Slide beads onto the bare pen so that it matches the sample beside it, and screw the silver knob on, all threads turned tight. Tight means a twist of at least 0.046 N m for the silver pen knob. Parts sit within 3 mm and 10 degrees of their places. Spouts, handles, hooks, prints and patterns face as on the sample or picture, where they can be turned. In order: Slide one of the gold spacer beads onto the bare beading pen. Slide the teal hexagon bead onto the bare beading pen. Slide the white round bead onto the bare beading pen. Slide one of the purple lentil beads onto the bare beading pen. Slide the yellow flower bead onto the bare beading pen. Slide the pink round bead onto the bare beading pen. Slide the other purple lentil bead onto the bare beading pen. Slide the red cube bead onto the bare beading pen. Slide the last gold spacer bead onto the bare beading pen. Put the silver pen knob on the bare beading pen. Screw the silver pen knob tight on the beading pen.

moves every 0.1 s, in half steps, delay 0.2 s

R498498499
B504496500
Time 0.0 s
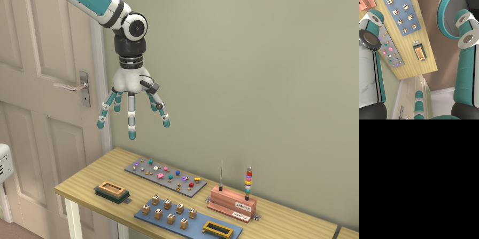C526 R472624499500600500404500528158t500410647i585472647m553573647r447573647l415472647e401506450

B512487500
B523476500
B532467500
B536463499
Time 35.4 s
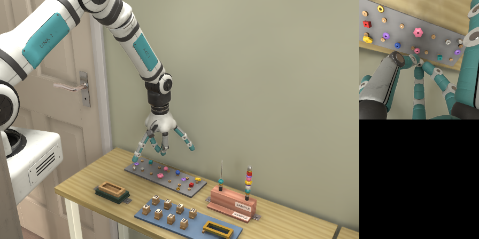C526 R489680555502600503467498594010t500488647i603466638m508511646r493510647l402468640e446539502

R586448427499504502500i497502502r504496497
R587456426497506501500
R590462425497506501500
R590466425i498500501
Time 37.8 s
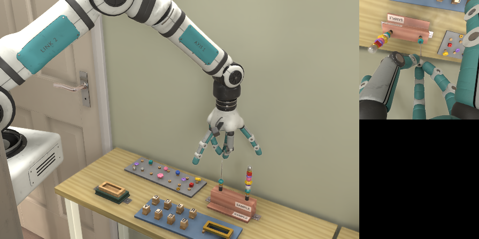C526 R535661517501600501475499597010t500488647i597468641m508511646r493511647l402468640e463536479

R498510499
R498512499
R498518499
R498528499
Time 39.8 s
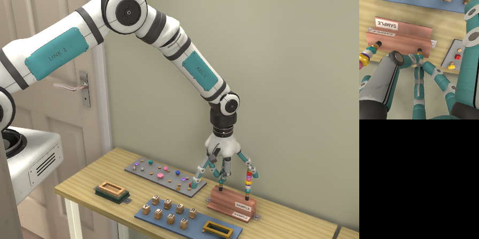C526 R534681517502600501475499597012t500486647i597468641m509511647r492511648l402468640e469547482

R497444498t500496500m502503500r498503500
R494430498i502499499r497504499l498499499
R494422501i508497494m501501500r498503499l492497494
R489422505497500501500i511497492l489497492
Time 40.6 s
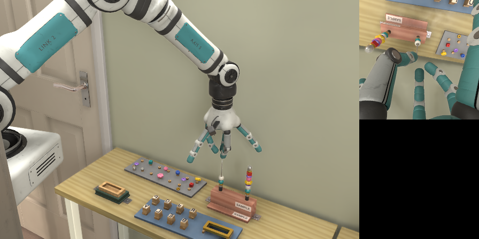C526 R532659518502600500476500597020t500482647i607465634m511514646r490515647l392465634e461534479

Ri502499499
Rl499500499
Rt500499500m500501500
Rt500489504m506509504r494508504
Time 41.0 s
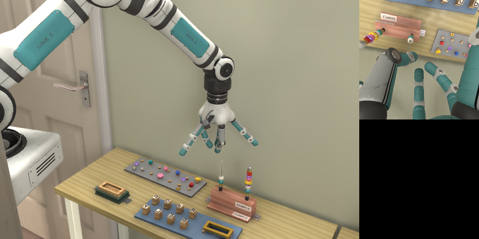C526 R529657521501600500475500597020t500482647i613463629m511514646r489515647l388464630e459532480

Rt500466507m520527507r481527507l498499498
Rt500445504m533546504r469542505
Rt500445498m535548498r464550497
Rt500458493i501500499m526536493r473537493l499500499
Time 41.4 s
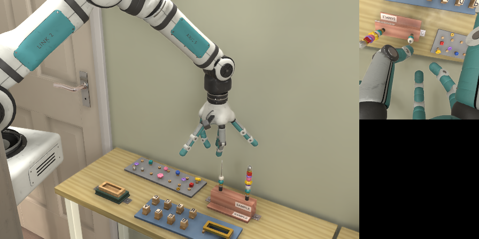C526 R529658520501600500475500597057t500462653i612463630m521529652r479529652l389464631e459533480

Rt500477494
Rt500489496
hold
R497496501t500506499m500499499r500500499
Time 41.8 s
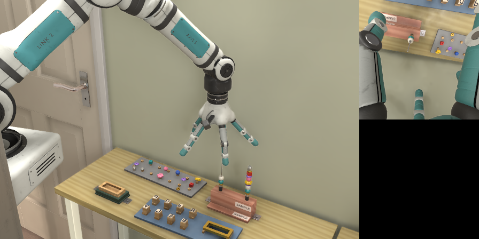C526 R529658520501600500475500597158t500411647i611464631m551571647r448571648l388464630e459533480

R489492505500504500500t500511500m497496500r503496500
R480490513500506500500t500514500m495493500r505493500
R464494522500512500500t500511500m494492500r506492500
R450498532500518500500t500507500m494492500r506492499
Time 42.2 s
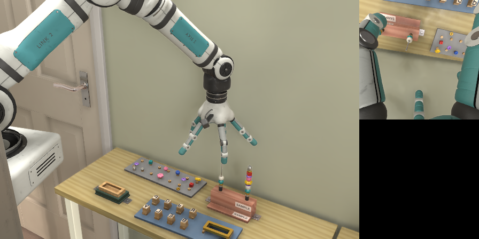C526 R528657521500600500477500597154t500417647i611464631m551569647r449570647l389464631e458532480

R438504540500524500500t500505500m494492500r506492499
R428510548502528501500t500504500m493491500r506492500
R423516552501532503500t500504500m493491500r506491500
R420518555501534503500t500505500m493491500r507491500
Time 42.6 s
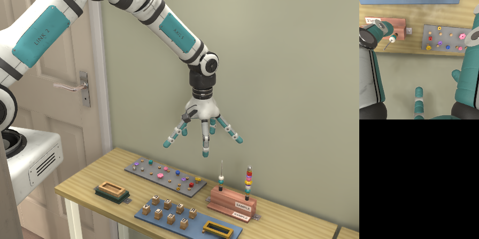C526 R517657529500600500492500600131t500427647i611464631m543559647r457559647l389464631e454530483

R419522554501536503500t500507500m493491500r507491500
R419524554499536502500t500507500m493490500r507491500
R422528554500534500500t500508500m493490500r507490500
R420532553502532501500t500508500m493490500r507490500
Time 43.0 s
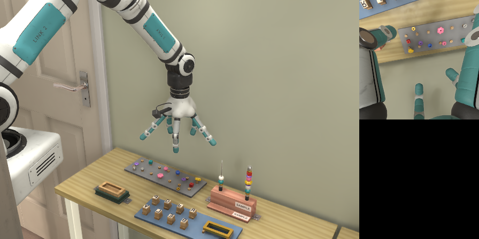C526 R500662541499600500518501598109t500434647i611464631m535549647r464549647l389464631e448529490

R423536552501532503500t500508500m493490499r507490500
R425538551501534503500t500508500m493490495r507490496
R427542550501536503500t500509500m493490491r507490492
R428546548501536503500t500510500m494491488r507491489
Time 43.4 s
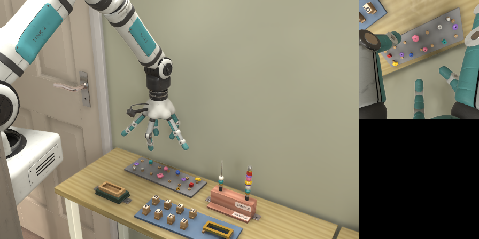C526 R483670553498600499542501591084t500444647i611464631m527537646r472538647l389464631e442531498

R430552548499536502500t500511497m494492490r506492489
R435558544500534500500t500511493m494492494r506492493
R444562538502530501500t500511490m494491498r506491497
R454564530502526501500t500511488m494492499r506492499
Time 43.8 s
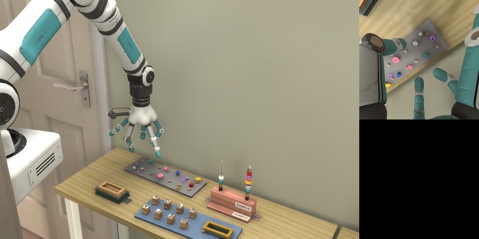C526 R467681564497600499565503576057t500456645i611464631m519526634r481526635l389464631e437538508

R470560521501520503500t500511492m497496500r503495500
R481552511499514502500t500510496m497496500r503495500
R492540504500508500500t500508499r502497500
R497528501t500506500
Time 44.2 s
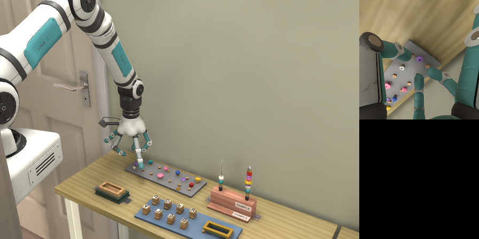C526 R459695571496600499577504563034t500470633i611464631m513518633r487518633l389464631e435548516

R499512497t500505500
R499502497t500501499m499499499r501499499
Rt500503498i500500499m498497498r502497498l499500499
Rt500501500i502500498m500500499r501500500l498499498
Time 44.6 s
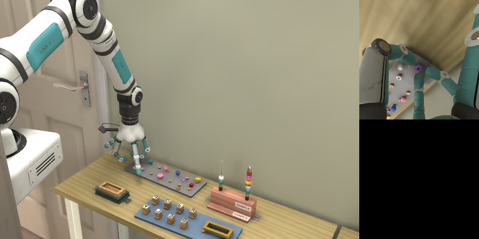C526 R458700571496600499579503561025t500478633i611464631m512516633r488516633l389464631e435554519

Rt500502499i502500498m499499499r501499499
Rt500504498i501500499m498498498r502497498l501500500
R502498497t500501501i504498496m501501501r499501501l499500499
Rl499500499
Rt500499502i504498496l497499497
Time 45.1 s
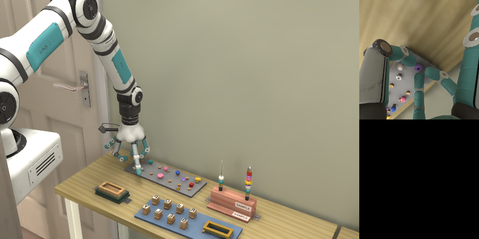C526 R458700571496600499579503562021t500480631i609465632m510514631r490514632l388464630e435554519

R501498498i503499497l496499496
hold
hold
R501508498
R501516498502500501500
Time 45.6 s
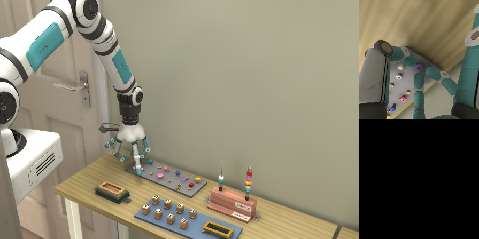C526 R458700571496600499579503562023t500480633i611464631m511515632r489515633l390464632e435554518

R501518498
R503514499
R501512498
R501508498
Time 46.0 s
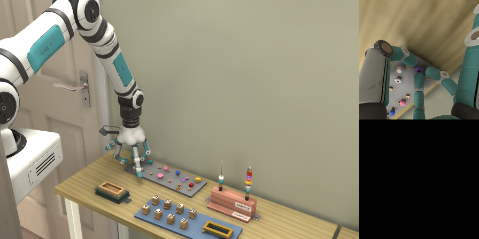C526 R458703571496600500579503561023t500480633i611464631m511515633r489516633l390465632e436556519

hold
hold
R498500499
R492500497
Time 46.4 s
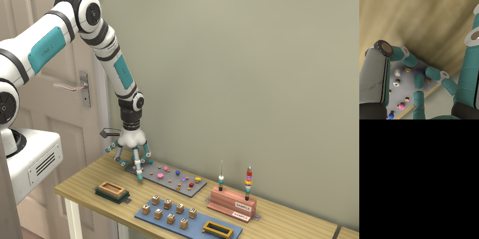C526 R459705571496600500579503562023t500480633i611464631m511516633r489515632l390465632e436557520

R487500498r499501501
R484500499
R484500499r499502501
R488498500
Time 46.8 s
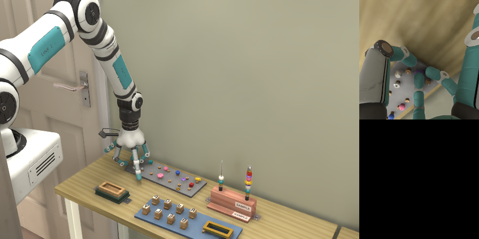C526 R457705571496600500579503562022t500480633i611464631m511516633r489515632l390465632e435557520

R496498499
hold
hold
R504480498501496498500t500499500m501501500r499502501
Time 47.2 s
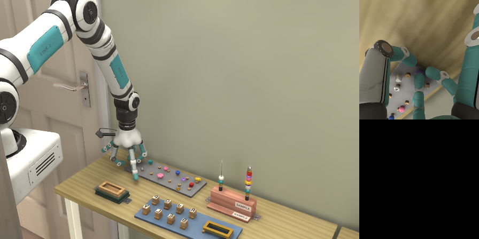C526 R455705571496600500579503562023t500480633i611464631m511516633r489516632l390465632e434557520

R507464497499494497500r498502501
R518468495501488496500r499501500
R529484493500482493500
R523494494r501499500
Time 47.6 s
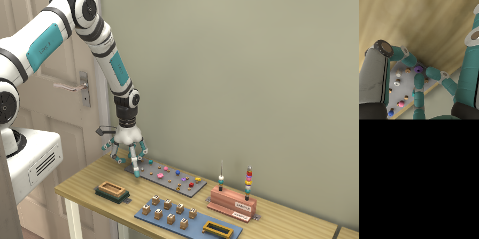C526 R456701571497600500577502563025t500480633i611464631m512516633r488517633l390465632e434554519

R508498498501496498500
hold
hold
R500506500
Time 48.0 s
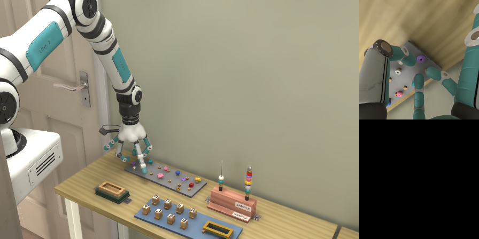C526 R460699571500600500572500570026t500479633i611464631m512516633r488517633l390465632e435552518

R502514504
R502520504
R500520500
R498518499500500500500
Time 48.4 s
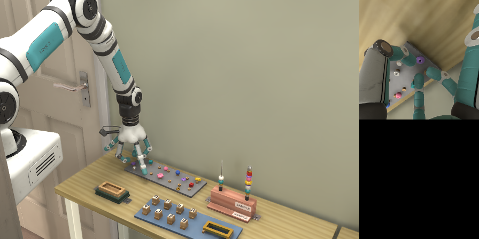C526 R460701571500600500572500570025t500479633i611464631m512516633r488517633l390465632e435554519

R499516497
R501510498
R501506498
hold
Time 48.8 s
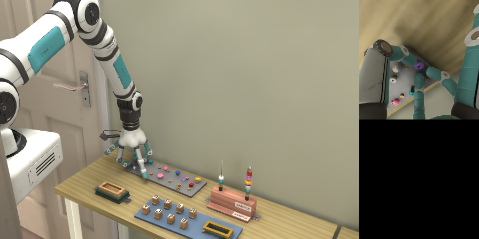C526 R460705572500600500572500570025t500479633i611464631m512516633r488517633l390465632e435558520

hold
hold
Rt500504500m498497500r502497500l497499497
R499500497t500505500m497496500r503496500
Rt500505500m497496500r503495500
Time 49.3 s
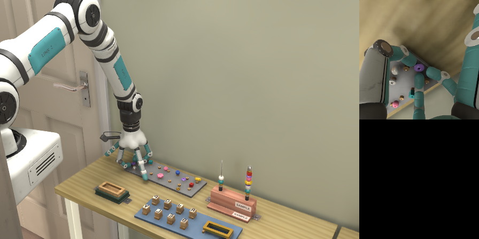C526 R460706572500600500572500570025t500479633i611464631m512516633r488516633l390465632e436559520

Rt500505500m497496500r503495500
Rt500505500m497496500r503496500
Rt500505500m497496500r503496500
Rt500501499m499499499r501499499l498499498
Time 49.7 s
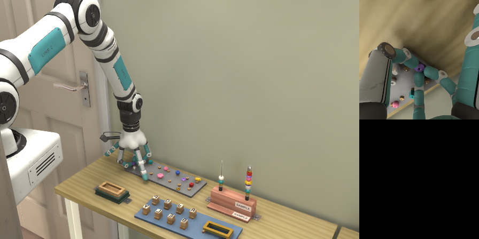C526 R460706571500600500572500570014t500485633i611464631m509513633r491512633l389464631e436559520

Rt500503497i499500500m498498497r502498497l500499500
Ri497501503l502500502
Ri496502504l504501503
Rt500502498i497501503l504502504
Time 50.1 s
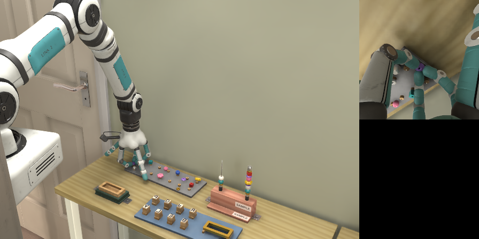C526 R460706571500600500572500570012t500486633i611464631m509511633r492511633l390464631e435559520

hold
Ri498501502l505502504
R501492498l503501502
R499478497
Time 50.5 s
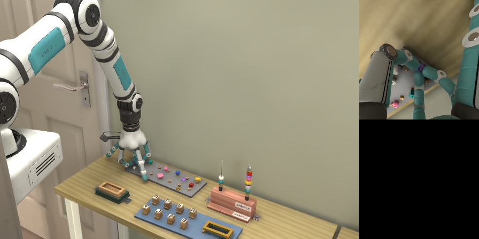C526 R460706571500600500572500570010t500487632i606466635m508511632r492510632l393466635e435558520

R503456495t500501499m499499499r501499499l502500501
R512434489500502500500l503501502
R531420478500506500500
R555414460500508500500l503501502
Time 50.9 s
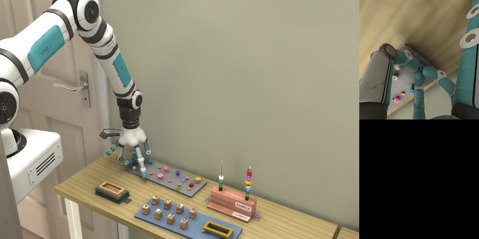C526 R460702571500600500572500570011t500487632i604466637m508511632r492510632l397467637e435555519

R573418443499510502500
R586428435499512502500t500502499
R594440430498514499500l501500501
R598446428498514499500l502500501
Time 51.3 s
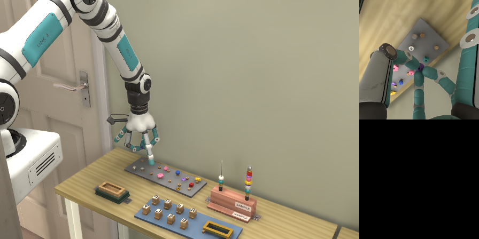C526 R471684563500600500575500566011t500487632i604466637m508511632r492510632l400468639e438541509

R597454425498514499500
R599458426500514500500
R600464424500514500500
R600468424498514499500
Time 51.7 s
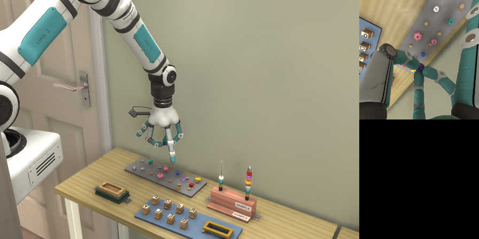C526 R492673548500600500582500557011t500487632i604466637m508511632r492510632l402468641e446534497

R600472424498514499500
R601476423498514499500
R595482428500512500500
R582488437500510500500
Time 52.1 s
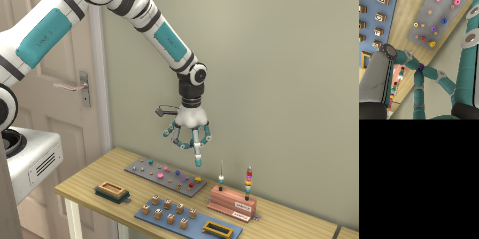C526 R514666532500600500587500548011t500487632i604466637m509511632r492510632l402468641e455533487

R562498450499508497500
R541504467
R522506481
hold
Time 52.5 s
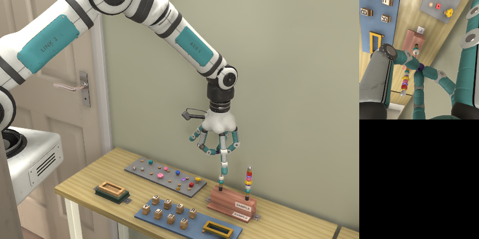C526 R532664518500600500591500541011t500487632i604466637m509511632r492510632l402468641e462537480

R499500497
hold
hold
hold
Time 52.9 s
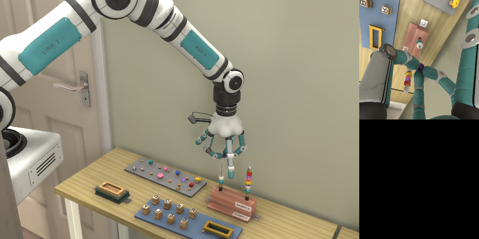C526 R535665516500600500591500541011t500487632i604466637m509511632r492510632l402468641e464538479

hold
R496496499
hold
R496498499
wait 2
R496504499
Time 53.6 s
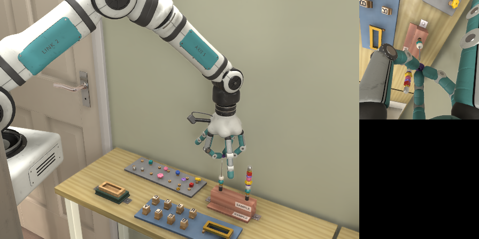C526 R535665516500600500591500541011t500487632i604466637m509511632r492510632l402468641e464538479

R493512500
R494514501501502503500
R497510501
R498506499500500500500
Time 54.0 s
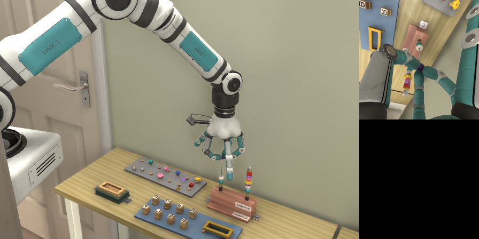C526 R534667516500600500591500541011t500487632i604466637m509511632r492510632l402468641e464539480

R498508499
R497514498
R497522498
R498530499
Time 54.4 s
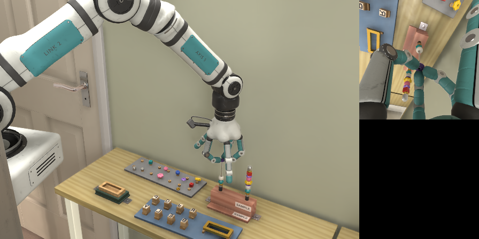C526 R534669517499600500591501541011t500487632i604466637m509511632r492510632l402468641e465541480

R498536499
R498538499
R497534498
R497524498
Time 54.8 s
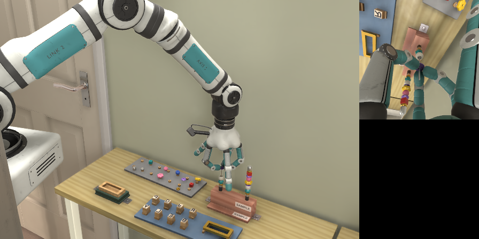C526 R534677517499600500591501541011t500487632i604466637m509511632r492510632l402468641e467545481

R498514499
R498506499
hold
hold
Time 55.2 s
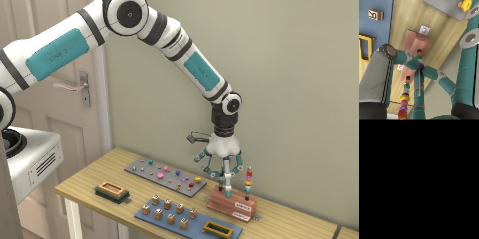C526 R534682517499600500591501541011t500487632i604466637m509511632r492510632l402468641e469548482

R498498499r501499500
Rt500501500m499500500
Rt500499500m500501500r500501500
R497494498m501501500r499501500
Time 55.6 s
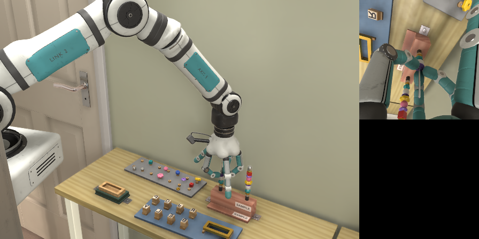C526 R534682517499600500591501541011t500487632i604466637m509511632r492510632l402468641e469549482

R497478498t500498500
R497458498t500496500i503499497m502503500r497503500l494498496
R496438499t500493500i505498496m504506500r496506500l490497493
R494430501500498500500t500493500i507497494r496506500l488497492
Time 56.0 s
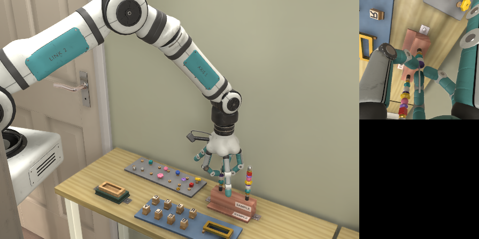C526 R534679517500600500591501541013t500486632i604466637m509512632r492511632l402468641e469547482

R481444514502492501500i507497493l491497493
R461466530501482503500i506498494l494498495
R437488549501464506500r499502500l496499497
R418502566504450508500i502499498
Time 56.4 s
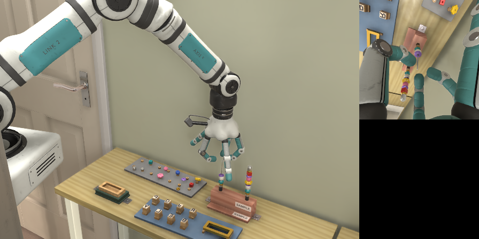C526 R531667519499600501590501544027t500478632i609464633m513518632r488517632l390464632e464539480

R408514574506440509500i502499498l499500499
R406522577506436509500
R406532577509438508500l498499498
R407538575511440509500i504499496
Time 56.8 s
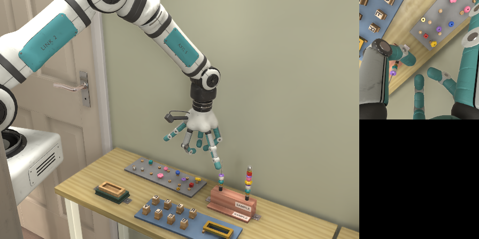C526 R514669533493600502566503575029t500478632i608465634m513518632r487518632l389464631e458537487

R411548570512438508500
R418558566512438508500
R433562554513446506500
R453562539511456505500
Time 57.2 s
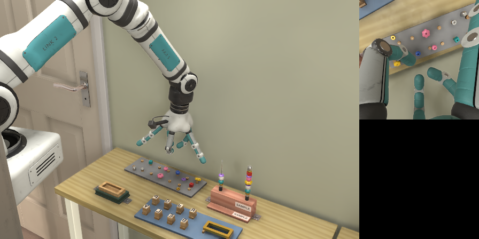C526 R494678550486599504524500597029t500478632i608465634m513518632r487518632l387463629e454541497

R472552520508474503500
R487540508503490502500
R497520501
hold
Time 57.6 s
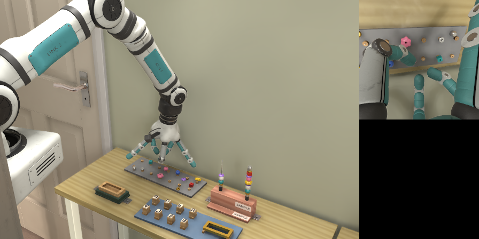C526 R485691557482598505497494600029t500478632i608465634m513518632r487519632l387463629e453550505

hold
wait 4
R501498498
hold
hold
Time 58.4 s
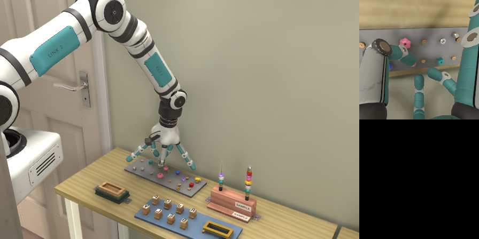C526 R485693558481598505497494600029t500478632i608465634m513518632r487519632l387463629e454553506

hold
R508500488
R517502478502498501500
R516506475
R513510480
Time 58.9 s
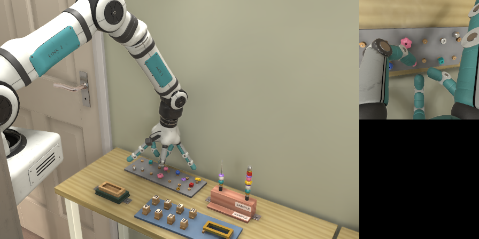C526 R486693557481598505497494600029t500478632i608465634m513518632r487519632l387463629e454553505

R507514490
R502514497
R498512499
R498510499
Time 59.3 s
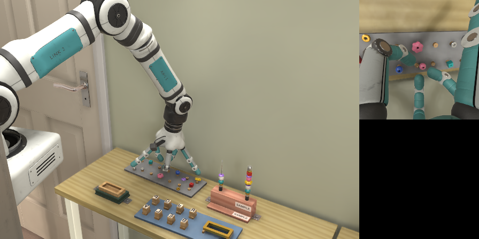C526 R489695553480598506496493600029t500478632i608465634m513518632r487519632l387463629e457554504

R498508499
R498508499
hold
Rl501500501
